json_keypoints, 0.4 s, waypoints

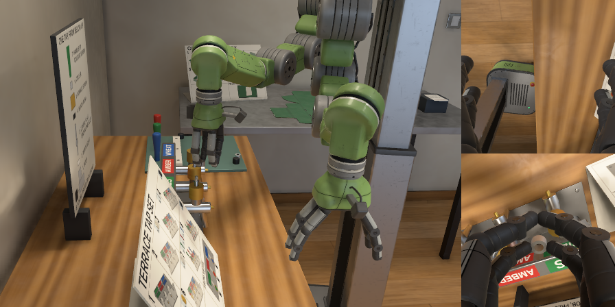R 374 277 201, -1 -2 -100, 19 98 -2, 0, tips 19 -6 146, 18 7 146, -18 16 147, -18 -15 147. L 115 597 188, 0 0 -100, 99 13 0, 126, tips 18 74 147, 18 -74 147, -18 -74 147, -18 74 147. Base. Camera 278 1280 648, 4 -92 -39, -100 -6 4
{"right": {"points": [374.8, 279.3, 321.1, 371.7, 267.5, 201.3, 375.5, 287.1, 201.0], "thumb": [18.6, -6.3, 145.9], "index": [18.4, 6.7, 146.0], "middle": [-18.4, 16.2, 146.6], "ring": [-18.4, -15.1, 146.6]}, "left": {"points": [115.3, 596.7, 308.2, 187.6, 606.7, 188.2, 42.8, 587.4, 188.2], "thumb": [18.4, 74.0, 146.6], "index": [18.4, -74.1, 146.5], "middle": [-18.4, -74.1, 146.5], "ring": [-18.4, 74.1, 146.5]}, "base": [0.0, 0.0, 0.000]}

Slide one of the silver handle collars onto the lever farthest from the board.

{"right": {"points": [380.4, 307.9, 331.2, 377.9, 297.9, 211.2, 381.7, 317.6, 211.1], "thumb": [18.7, -4.3, 145.1], "index": [18.4, 3.3, 144.5], "middle": [-18.4, 10.5, 145.0], "ring": [-18.4, -9.9, 144.8]}, "left": {"points": [114.7, 595.2, 308.3, 187.4, 604.9, 188.5, 42.5, 586.5, 188.2]}, "base": [-0.1, -0.3, 0.000]}
